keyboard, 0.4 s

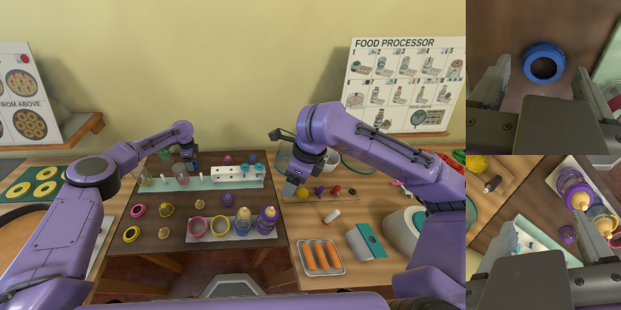R 172 390 249, 0 100 0, -53 0 -84, 70. L -209 610 511, 0 100 0, 4 0 -100, 76. Base. Camera 642, 0 74 68, 100 0 0

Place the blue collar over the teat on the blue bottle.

L> f8 x19
